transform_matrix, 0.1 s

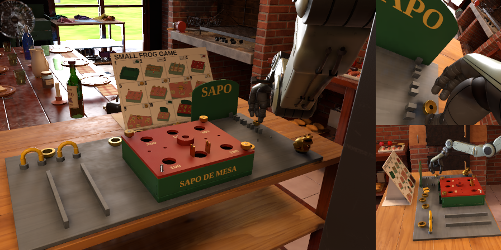R 792 -304 55, 0 0 -100, 99 -12 0, 38, tips 19 28 149, 31 85 150, 8 85 150, -13 48 80. Base. Camera -285 308 522, 88 -27 -39, -28 -96 3
matrix: 0.116 0.993 0.004 0.792 0.993 -0.116 0.001 -0.304 0.001 0.004 -1.000 0.055; gripper: 0.038; thumb: 0.019 0.028 0.149; index: 0.031 0.085 0.150; middle: 0.008 0.085 0.150; ring: -0.013 0.048 0.080
base: 0.000 0.000 0.000

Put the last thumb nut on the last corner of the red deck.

matrix: 0.116 0.993 -0.006 0.793 0.993 -0.116 -0.006 -0.303 -0.007 -0.006 -1.000 0.043; gripper: 0.028; thumb: 0.019 0.033 0.149; index: 0.031 0.081 0.150; middle: 0.008 0.079 0.150
